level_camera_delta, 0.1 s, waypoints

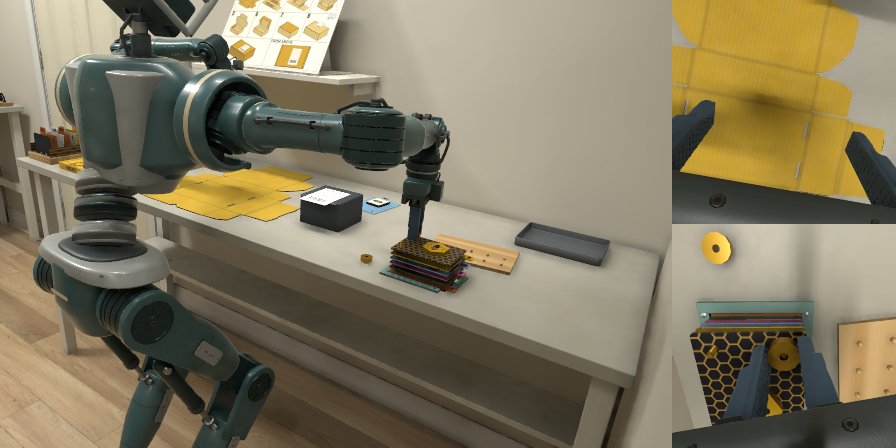R 185 378 977, -1 100 0, 37 1 93, 24. L -261 245 1406, 22 92 31, 81 0 -58, 110. Base. Camera 1251, 2 35 94, 100 -5 0

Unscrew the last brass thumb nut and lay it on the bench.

R500501500501441501490 L500500499499500501500 B500500500
